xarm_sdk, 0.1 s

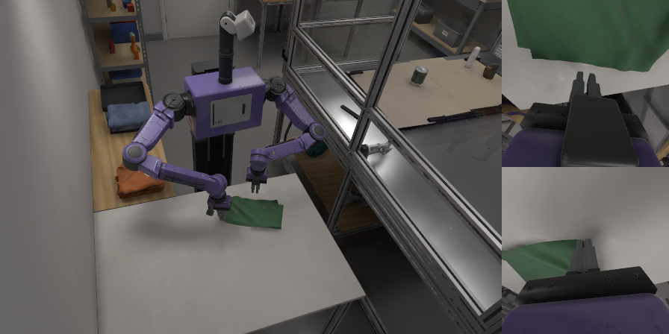R 447 -155 36, 9 13 -99, -54 -83 -16, 2. L 371 37 64, 0 0 -100, -50 -86 0, 10. Base. Camera 1357 -528 1329, -63 34 -70, 41 91 7
right.set_servo_cartesian([447.0, -154.9, 36.1, -171.0, -0.1, -33.0])
right.set_gripper_position(22)
left.set_servo_cartesian([371.0, 37.0, 63.9, 179.8, -0.1, -30.2])
left.set_gripper_position(90)
base.move(0.0, 0.0, 0.0)

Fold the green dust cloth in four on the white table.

right.set_servo_cartesian([446.9, -154.8, 36.6, -171.0, -0.1, -33.1])
right.set_gripper_position(47)
left.set_servo_cartesian([391.7, 78.3, 60.3, 179.8, -0.1, -30.1])
left.set_gripper_position(54)
